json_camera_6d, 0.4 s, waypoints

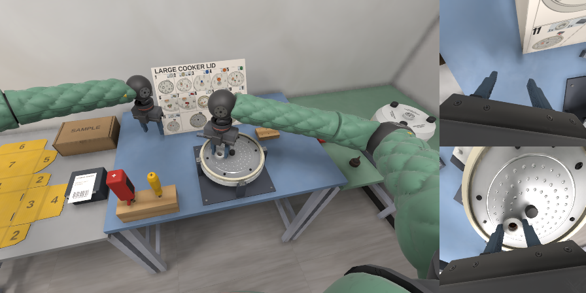R 1 23 748, -3 72 69, 93 27 -25, 39. L -288 -71 875, 0 67 74, 98 15 -14, 64. Base. Head -10 48. Camera 682, 0 -67 -75
{"right": {"position": [0.001, 0.023, 0.748], "rotation": [0.365, -0.636, 0.680, 0.930, 0.273, -0.245], "gripper": 0.039}, "left": {"position": [-0.288, -0.071, 0.875], "rotation": [0.205, -0.729, 0.653, 0.979, 0.151, -0.140], "gripper": 0.064}, "base": [0.000, 0.000, 0.000], "head": [-0.169, 0.831]}

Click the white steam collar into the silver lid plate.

{"right": {"position": [0.001, 0.025, 0.749], "rotation": [0.367, -0.677, 0.638, 0.930, 0.272, -0.246], "gripper": 0.000}, "left": {"position": [-0.288, -0.071, 0.875], "rotation": [0.205, -0.729, 0.653, 0.979, 0.151, -0.139], "gripper": 0.064}, "base": [0.000, 0.000, 0.000], "head": [-0.170, 0.830]}
